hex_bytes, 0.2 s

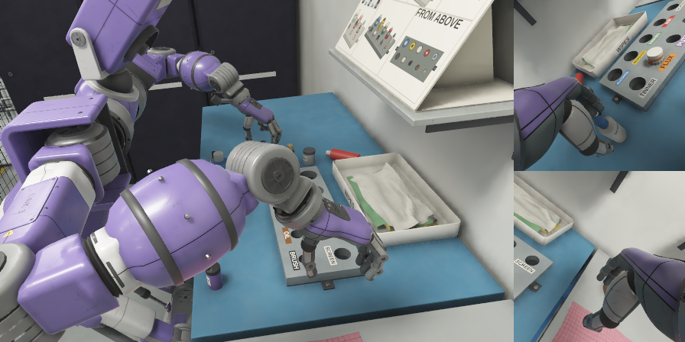R 88 419 396, 0 100 0, 99 0 16, 63, tips 15 8 124, 21 86 125, 4 85 125, -12 86 122. L -26 512 999, 0 100 0, -96 0 27, 52, tips 15 -13 124, 24 -80 126, 6 -80 125, -10 -40 66. Base. Camera 597, -4 52 85, 100 8 0

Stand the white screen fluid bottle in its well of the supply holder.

80080080080080080059380080080080080080080080080080080080080280380D800800800757800800800800800800800800800800800800800800800
